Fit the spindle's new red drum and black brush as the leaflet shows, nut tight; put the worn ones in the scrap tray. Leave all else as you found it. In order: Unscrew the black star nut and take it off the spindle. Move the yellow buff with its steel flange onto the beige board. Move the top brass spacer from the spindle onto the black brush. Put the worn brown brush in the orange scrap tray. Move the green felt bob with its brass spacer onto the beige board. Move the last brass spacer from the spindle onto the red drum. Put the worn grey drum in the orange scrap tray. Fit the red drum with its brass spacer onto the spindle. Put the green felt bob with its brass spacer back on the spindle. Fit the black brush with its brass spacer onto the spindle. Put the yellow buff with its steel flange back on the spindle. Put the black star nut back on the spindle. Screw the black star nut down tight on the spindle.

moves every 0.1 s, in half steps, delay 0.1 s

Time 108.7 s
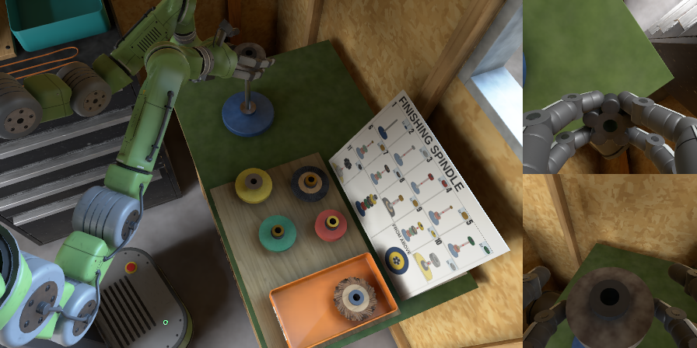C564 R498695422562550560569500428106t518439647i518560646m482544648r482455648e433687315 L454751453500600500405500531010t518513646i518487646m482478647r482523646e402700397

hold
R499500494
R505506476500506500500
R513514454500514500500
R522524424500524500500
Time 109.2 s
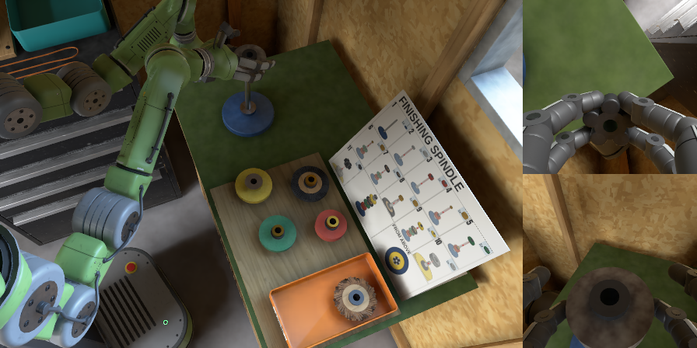C564 R499696419564550558567500426106t518439647i518560646m482544648r482455648e432689312 L454751453500600500405500531010t518513646i518487646m482478647r482523646e402700397

R528534398500532500500e487524448 Le503500501
R532542381500536500500e486524442
R536544375500540500500
R537544374499542498500
R539544373499542498500
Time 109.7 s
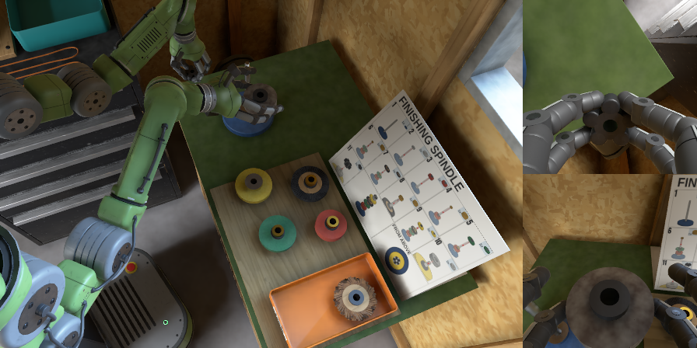C564 R505704395576550541547501412106t518439647i518560646m482544648r482455648e429694300 L454751453500600500405500531010t518513646i518487646m482478647r482523646e402700397

R538546376500540500500
R538546376500542500500
R537546374497542499500
R539544373497542499500
R539544373500542500500
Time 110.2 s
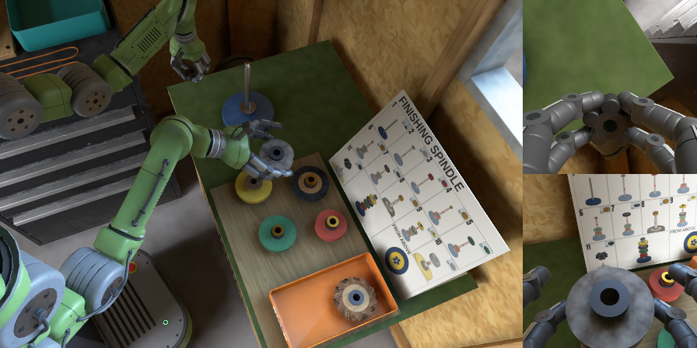C564 R516717359586550509510500401106t518439647i518560646m482544648r482455648e425701286 L454751453500600500405500531010t518513646i518487646m482478647r482523646e402700397

R537546374500542500500
R537546374500542500500
R537546374497540499500
R539544373497540499500
R537546374500540500500
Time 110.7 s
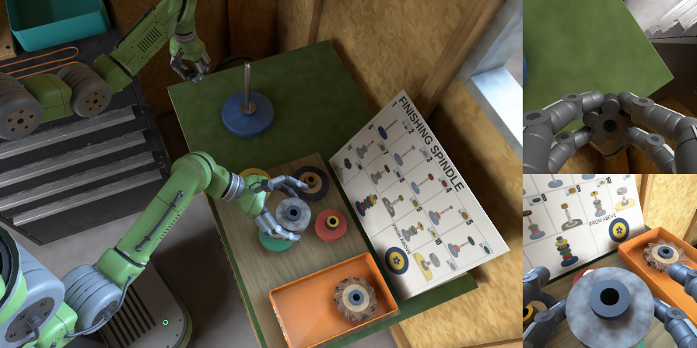C564 R525728330585550482479501402106t518439647i518560646m482544648r482455648e424703281 L454751453500600500405500531010t518513646i518487646m482478647r482523646e402700397

R538544376500542500500
R538544376500542500500
R538542378500540500500
R533540387500536500500e526504506
R527532412497528499500e526502506
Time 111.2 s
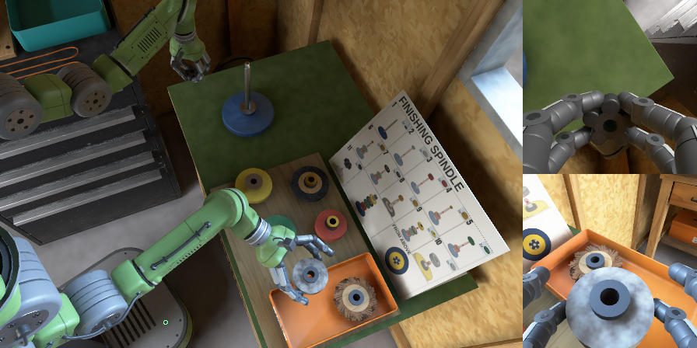C564 R535740295572551452444501417106t518439647i518560646m482544648r482455648e428707280 L454751453500600500405500531010t518513646i518487646m482478647r482523646e402700397

R517520440497518499500e522500506
R509508470500510500500
hold
R498500497
hold
